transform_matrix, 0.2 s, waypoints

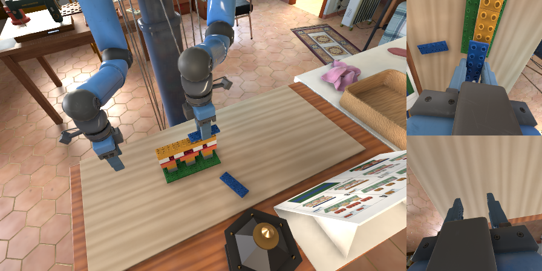R 380 -330 896, 0 0 -100, 100 -4 0, 48. L 444 -60 948, 1 1 -100, -100 3 -1, 31. Base. Camera 857 -210 1432, -62 22 -75, 41 91 -7
right matrix: 0.043 0.999 -0.002 0.380 0.999 -0.043 0.001 -0.330 0.001 -0.002 -1.000 0.896; gripper: 0.048
left matrix: -0.034 -0.999 0.008 0.444 -0.999 0.034 0.010 -0.060 -0.011 -0.008 -1.000 0.948; gripper: 0.031
base: 0.000 0.000 0.000

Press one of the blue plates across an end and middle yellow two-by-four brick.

right matrix: 0.044 0.999 -0.002 0.380 0.999 -0.044 0.001 -0.330 0.001 -0.002 -1.000 0.896
left matrix: -0.039 -0.999 0.005 0.439 -0.999 0.039 0.003 -0.070 -0.003 -0.004 -1.000 0.943; gripper: 0.000
